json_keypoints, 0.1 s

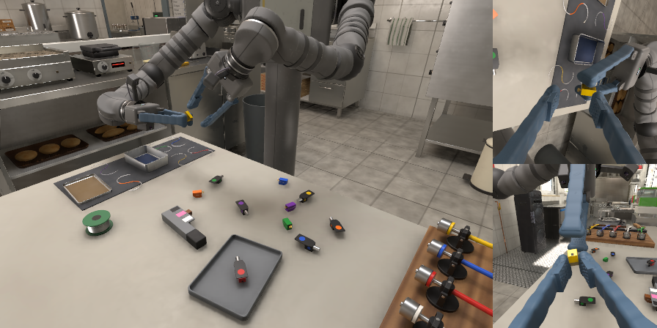R 541 -237 157, 26 97 0, 95 -26 17, 10. L 556 -188 184, -27 -62 -74, -34 -65 68, 42. Camera 1241 33 415, -87 -13 -47, -15 99 -1
{"right": {"points": [509.6, -353.2, 156.8, 526.7, -233.5, 154.3, 555.4, -241.3, 159.5]}, "left": {"points": [588.3, -113.5, 272.1, 545.5, -208.2, 204.5, 566.2, -167.9, 162.9]}}

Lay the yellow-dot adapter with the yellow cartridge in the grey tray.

{"right": {"points": [509.7, -352.8, 156.9, 531.6, -234.4, 155.2, 550.6, -239.5, 158.7]}, "left": {"points": [592.0, -44.2, 253.8, 565.9, -133.0, 173.3, 589.7, -98.2, 143.6]}}
